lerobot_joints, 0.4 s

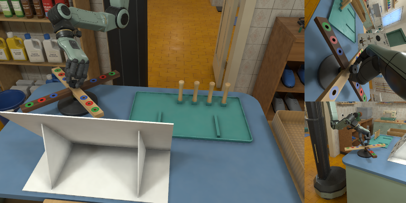R joints 49 12 101 35 -86 -89, 525 -332 962, 26 -35 -90, 80 60 0, 16, tips 19 31 149, 21 81 150, 8 52 85, -13 49 75. Torso joints 751. Camera 1379 -249 1480, -76 21 -61, 27 96 0
{"j1.pos": 49.0, "j2.pos": 12.4, "j3.pos": 100.9, "j4.pos": 35.4, "j5.pos": -85.9, "j6.pos": -88.6, "grip.pos": 14, "thumb_x.pos": 18.8, "thumb_y.pos": 31.3, "thumb_z.pos": 148.5, "index_x.pos": 20.6, "index_y.pos": 81.4, "index_z.pos": 149.9, "middle_x.pos": 8.5, "middle_y.pos": 52.0, "middle_z.pos": 84.7, "ring_x.pos": -13.3, "ring_y.pos": 48.9, "ring_z.pos": 75.0, "t1.pos": 751.2}

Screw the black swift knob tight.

{"j1.pos": 42.4, "j2.pos": 9.8, "j3.pos": 105.9, "j4.pos": 16.8, "j5.pos": -77.9, "j6.pos": -52.6, "grip.pos": 1, "thumb_x.pos": 21.2, "thumb_y.pos": 48.0, "thumb_z.pos": 144.6, "index_x.pos": 22.7, "index_y.pos": 65.4, "index_z.pos": 146.1, "middle_x.pos": 8.5, "middle_y.pos": 52.1, "middle_z.pos": 78.9, "ring_x.pos": -13.3, "ring_y.pos": 49.9, "ring_z.pos": 71.1, "t1.pos": 751.3}
